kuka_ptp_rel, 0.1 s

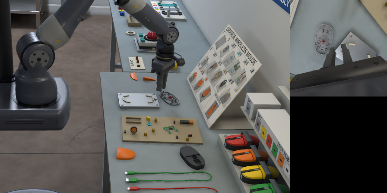R joints -15 47 82 0 51 52, 530 122 871, -1 -1 -100, -61 -79 1, 21. Torso joints 503. Base. Camera 176 -1511 1697, 16 87 -46, 99 -14 8

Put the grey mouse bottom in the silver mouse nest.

PTP_REL {A1 -0.25, A2 1.44, A3 -2.67, A4 0.10, A5 1.39, A6 7.17}
GRIP(56.5)
